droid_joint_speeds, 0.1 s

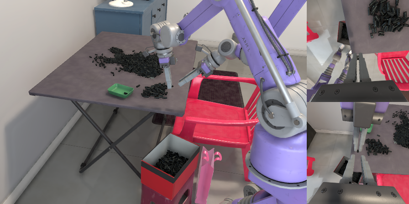R joints -16 30 152 28 45 138, 473 58 794, 50 51 -70, 70 -72 -2, 19. L joints -5 42 122 8 91 -131, 509 95 772, -17 -13 -98, 70 -72 -2, 6. Torso joints 286. Camera -298 734 1328, 70 -48 -53, -55 -83 3

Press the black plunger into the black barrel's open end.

[-0.02, 0.08, 0.01, -0.02, -0.01, 0.03, 0.76, -0.01, -0.01, 0.00, 0.00, 0.00, 0.01, 0.92, 0.000]
